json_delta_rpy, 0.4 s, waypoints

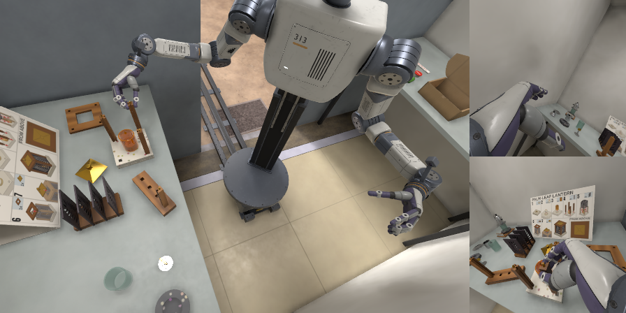R 349 -525 191, 53 56 -64, 73 -68 2, 13, tips 16 33 124, 22 61 126, 4 61 125, -13 55 122, -28 57 110. L 384 360 256, 43 -88 -19, -85 -34 -40, 96, tips 15 12 123, 21 -106 124, 4 -106 125, -13 -107 122, -28 -104 102. Base. Camera 783 -21 855, -52 -10 -85, -38 92 12

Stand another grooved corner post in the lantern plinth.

{"right": {"position": {"x": -0.1, "y": 0.1, "z": -5.6}, "rotation": {"roll": -0.1, "pitch": 0.1, "yaw": 0.0}, "grip": 0.00, "thumb": {"thumb_x": 2.0, "thumb_y": 16.2, "thumb_z": -5.1}, "index": {"index_x": -0.9, "index_y": -10.7, "index_z": -3.7}, "middle": {"middle_x": 0.2, "middle_y": -6.4, "middle_z": -2.7}, "ring": {"ring_x": 0.0, "ring_y": -0.1, "ring_z": 0.0}, "little": {"little_x": 0.1, "little_y": 0.0, "little_z": 0.0}}, "left": {"position": {"x": -0.1, "y": 0.1, "z": 0.0}}}
